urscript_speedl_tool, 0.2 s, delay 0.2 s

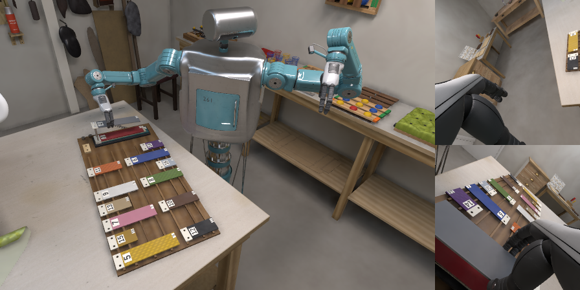R -494 822 1276, 0 100 0, 48 0 -88, 52, tips 15 12 125, 22 79 126, 4 79 125. L 397 487 951, 0 100 0, 22 0 98, 96, tips 15 12 123, 21 -106 124, 4 -106 125. Base. Camera 937, 3 59 81, 100 -5 0

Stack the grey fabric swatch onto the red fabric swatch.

speedl(in_tool([0.002, 0.003, 0.123, 0.00, 0.00, 0.00]), a=5) # right
rq_move(155) # right
set_thumb([0.000, 0.000, 0.000]) # right
set_index([0.000, 0.000, 0.000]) # right
set_middle([0.000, 0.000, 0.000]) # right
speedl(in_tool([0.000, 0.000, 0.000, 0.00, 0.00, 0.00]), a=5) # left
rq_move(0) # left
set_thumb([0.000, 0.000, 0.000]) # left
set_index([0.000, 0.000, 0.000]) # left
set_middle([0.000, 0.000, 0.000]) # left
set_base([0.000, 0.000, 0.00])
